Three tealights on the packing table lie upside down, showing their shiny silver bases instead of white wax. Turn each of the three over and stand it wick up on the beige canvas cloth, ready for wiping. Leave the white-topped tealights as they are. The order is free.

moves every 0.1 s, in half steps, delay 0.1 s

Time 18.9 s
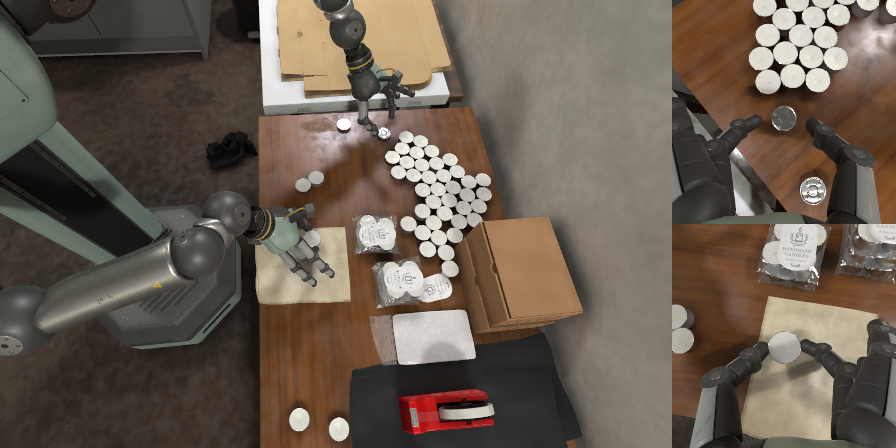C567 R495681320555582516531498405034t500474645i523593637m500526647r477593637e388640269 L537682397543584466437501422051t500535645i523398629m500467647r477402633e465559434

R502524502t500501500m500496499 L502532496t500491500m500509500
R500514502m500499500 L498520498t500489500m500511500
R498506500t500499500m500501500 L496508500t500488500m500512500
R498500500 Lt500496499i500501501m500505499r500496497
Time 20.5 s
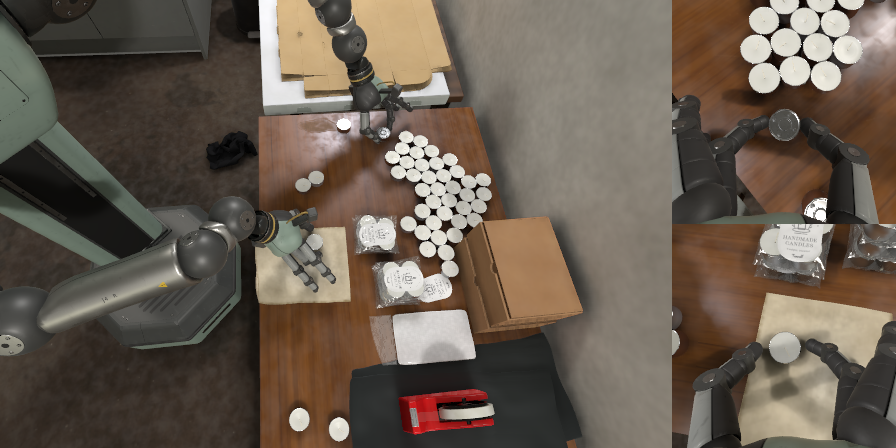C567 R495684320555582516531498405050t500465645i523603629m500533647r477603629e388641269 L538687397543584466437500422034t500527645i523407636m500476647r477407636e465561435

R492444494512502492500e492504488 L490440484494494512500
R492450492520500488500 L486442472488488520500
R492460490526500484500 L478452460484486524500
R492466488530502484500 L474458450482486526500
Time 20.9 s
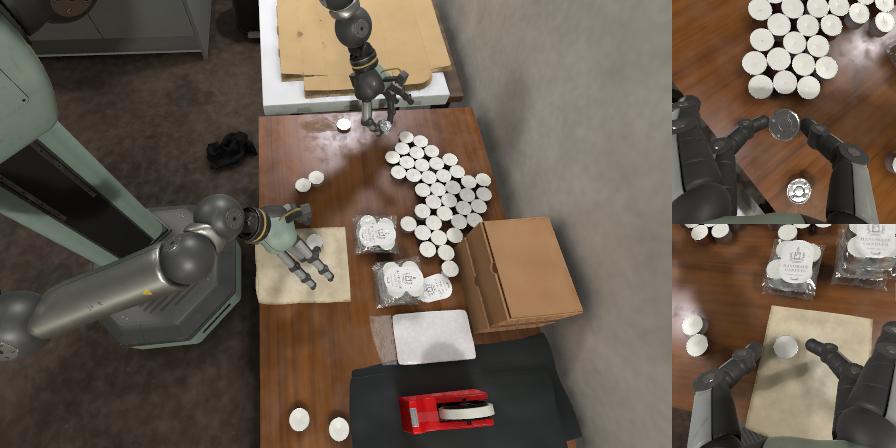C567 R494673319561576524530507405050t500465645i523602629m500533647r477602629e383644266 L536675392536586463443489419034t500527645i523407636m500476647r477407636e463552433

R492468488532502482500 L469462446480486528500
R492468488532500482500 L471462444480484530500
R492468488530500482500 L469462444482484530500
R492468488530502482500e458524488 L469462442482486528500
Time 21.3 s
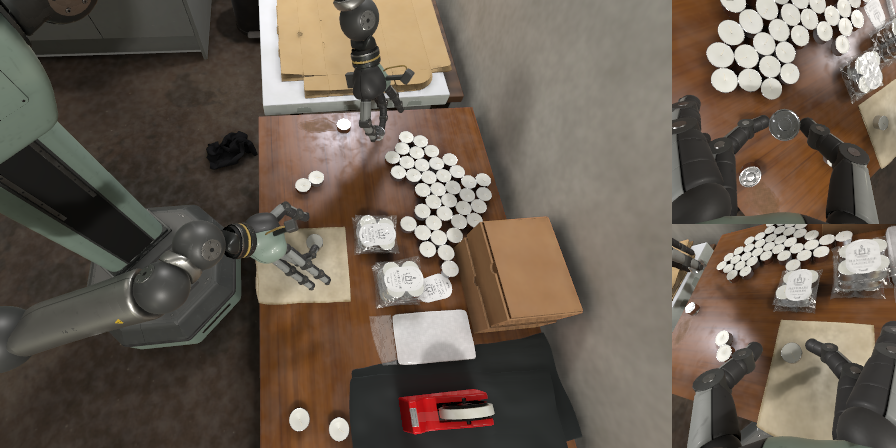C567 R493666317570560540531524408050t500465645i523602629m500533647r477602629e373651263 L529668380521586454457466416034t500527645i523407636m500476647r477407636e462549433

R492470488530502482500 L469464444482486528500
R492470488532502482500 L469464444480484530500
R492470490532502482500 L469464444480486528500
R492470488530502482500 L469464444482486528500
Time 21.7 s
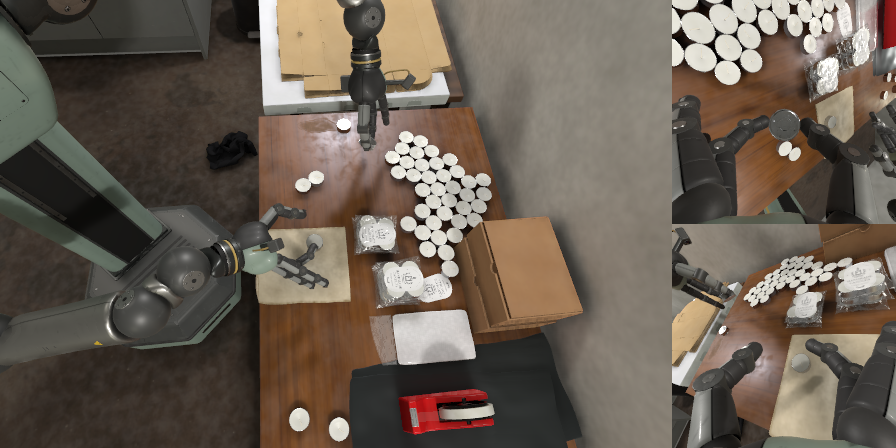C567 R492660315576542549534538414050t500465645i523602629m500533647r477602629e367655262 L524661369510583446474450418034t500527645i523407636m500476647r477407636e461549434

R492468488530502480500 L467464442482484528500
R494470490532502480500 L467464444480484528500
R494470492532500482500 L469464444480486528500
R494470490530500482500 L467466444480486530500
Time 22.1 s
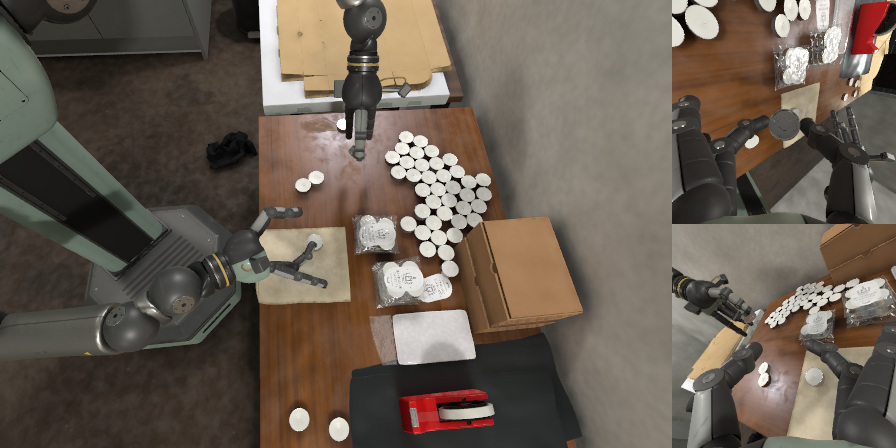C567 R491653312582516555540554425050t500465645i523602629m500533647r477602629e358660266 L517652355499575434498434425034t500527645i523407636m500476647r477407636e460554438

R494470490530502482500 L467466442480486530500
R494470492532502482500 L467466442482484528500
R496468496532502482500 L467464442482484528500
R498470500530502482500e498506526 L463466438480486528500
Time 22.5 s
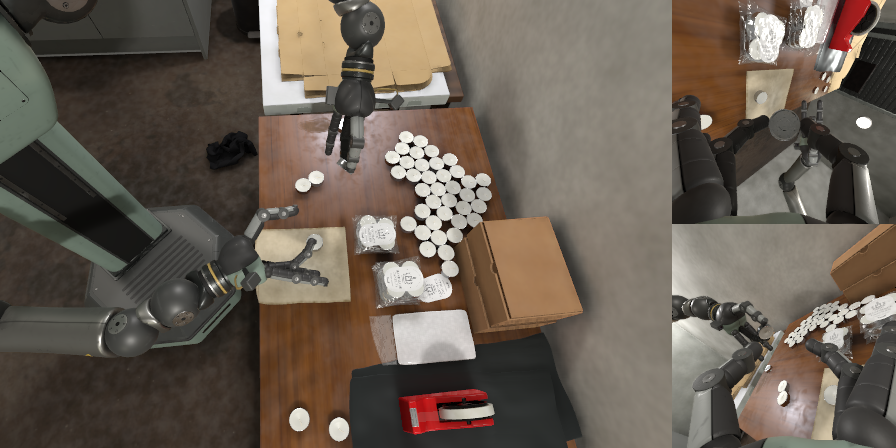C567 R490646310583493556547563439050t500465645i523602629m500533647r477602629e355663272 L510645343491564424522427436034t500527645i523407636m500476647r477407636e459561441

R502470504530502482500 L461466438480486528500
R504470506530502482500 L461468436482484528500
R504472508530502482500 L465470442482484528500
R504478508528502484500 L472476452482486524500
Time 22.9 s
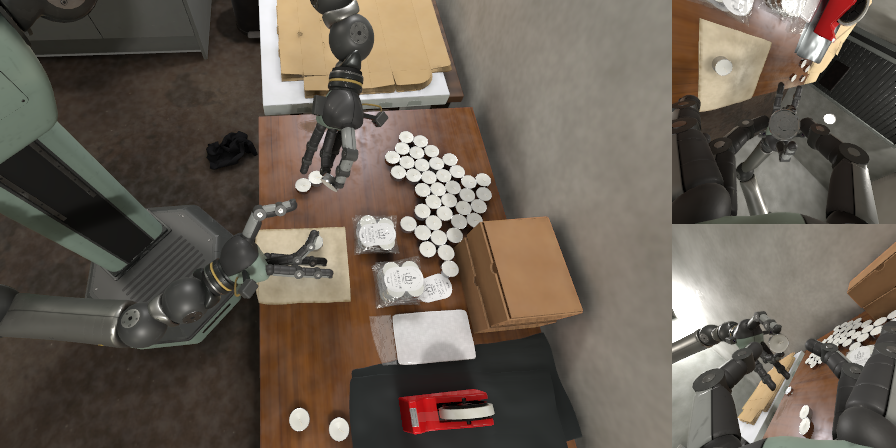C567 R491639311581470550555569453050t500465645i523602629m500533647r477602629e357663279 L502638329488551415545426449034t500527645i523407636m500476647r477407636e460570443

R504484508520500488500 L478484468486490518500
R502492506512500492500e510496506 L486490482492494512500
R498496504506500496500e504498498 L492494492
Re502498498 L496498496
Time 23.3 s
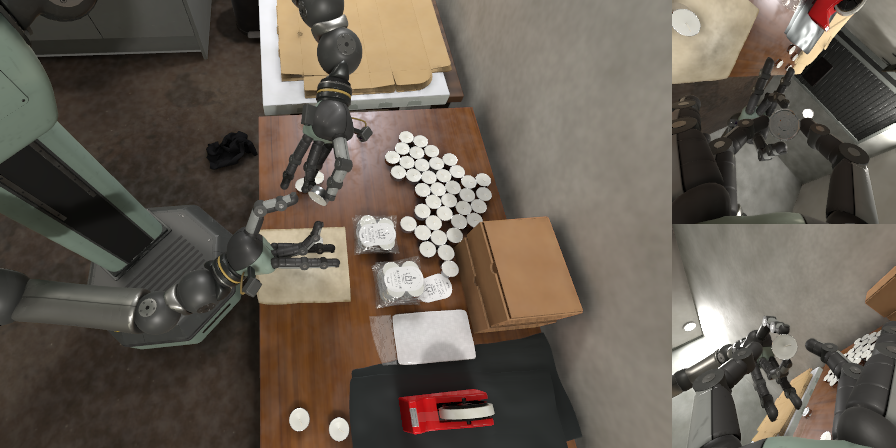C567 R493636312578457545561570462050t500465645i523602629m500533647r477602629e358663282 L499635323488542410557429459034t500527645i523407636m500476647r477407636e460573444

hold
R498498500
hold
hold
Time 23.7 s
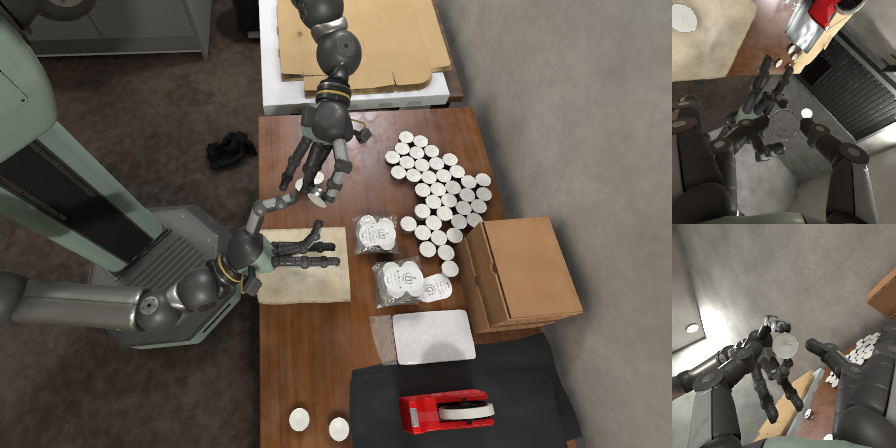C567 R492636312578457545561570462050t500465645i523602629m500533647r477602629e358663282 L499635322488542410557429459034t500527645i523407636m500476647r477407636e460574444

R500496502
R504494506e508496494
R510494516e514494490
R514494522e518492488
R510496516e514492484
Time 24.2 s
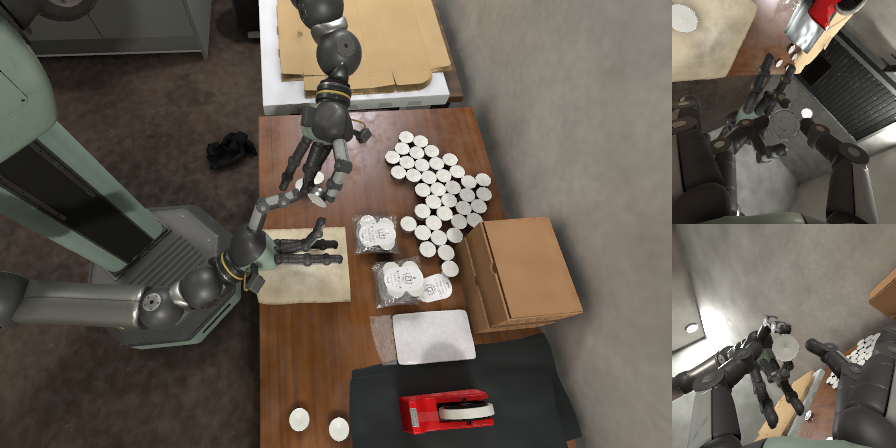C567 R495636315578457545561570462050t500465645i523602629m500533647r477602629e361662280 L499635322488542410557429459034t500527645i523407636m500476647r477407636e460574444

Re506494478
R498500500t500502500m500498500e502496476
R502498508t500505500m500495500
R506498514t500508500m500491500
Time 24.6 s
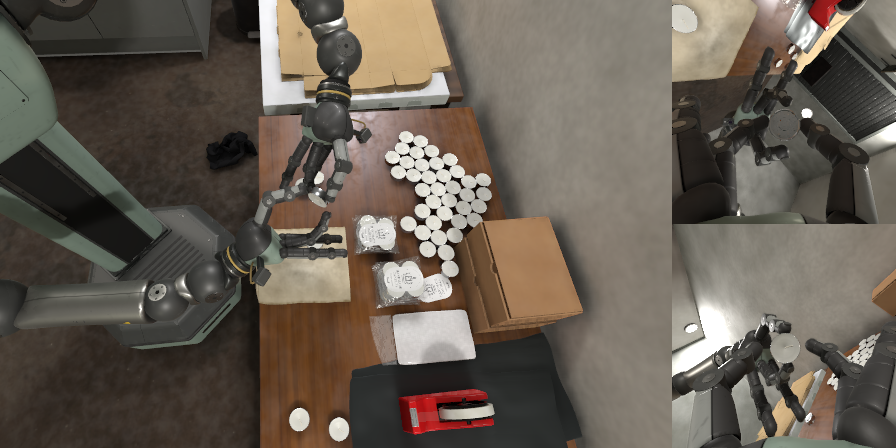C567 R496635316578457545561570462050t500465645i523602629m500533647r477602629e361661277 L499635322488542410557429459034t500527645i523407636m500476647r477407636e460574444

R504496514t500511500m500489500
Rt500512500m500488500
Rt500502500m500496499
Rt500499499i500497502m500496498r500497502
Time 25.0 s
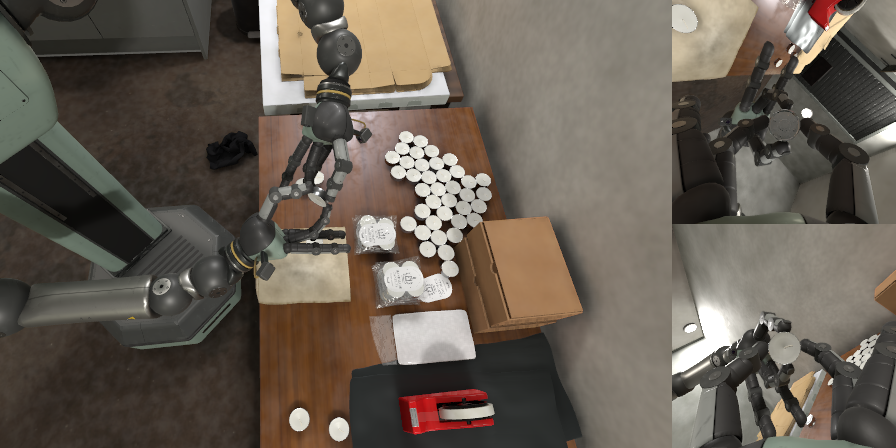C567 R497635319578457545561570462033t500475646i523602629m500526648r477602629e363661278 L499635323488542410557429459034t500527645i523407636m500476647r477407636e460573444

R498498500i500496503r500496503
Rt500500499i500495504r500495504 L496498500
Ri500495504r500495504 Lt500498500m500503499
R496500500m500497499 L496500500t500499500m500501500
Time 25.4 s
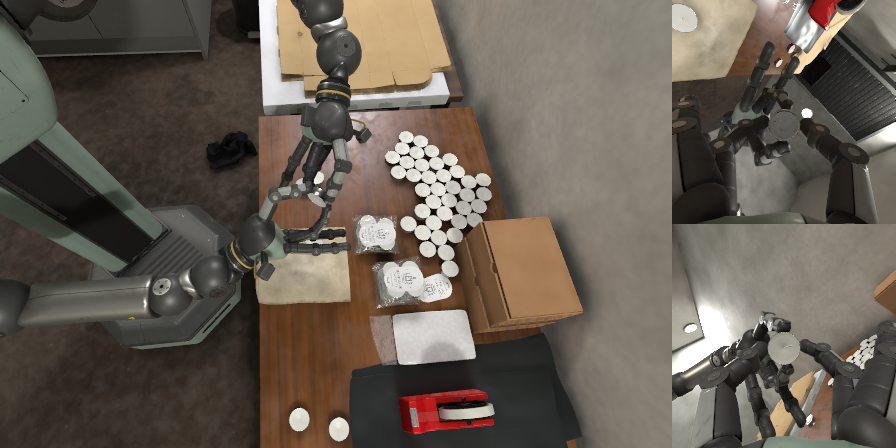C567 R497635318578457545561570462035t500473645i523598633m500525647r477598633e363660278 L499635322488542410557429459034t500527645i523407636m500476647r477407636e460573444

R496502500i500496503r500496503 L496502500t500501500m500499500
R496506500 L498506500
R498508500 L498508500t500501500m500499500
R498508500t500503499m500496499 L498508500t500502500m500499500
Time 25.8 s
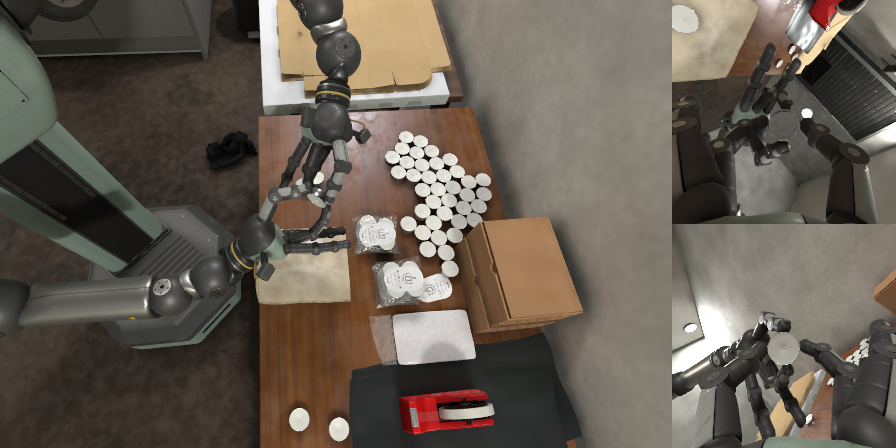C567 R497637319578457545561570462035t500472645i523594636m500525646r477594636e363661278 L499636322488542410557429459037t500528645i523407636m500474647r477407636e460575444

R496506498 L498506502t500503500m500497500
R492504492 L502504512t500507500i500497498m500493500r500497498
R488504486496500502500 L508502524504498498500t500506500i500494496r500494496
R486506480488500508500 L512502540514496496500i500493495m500495500r500493495
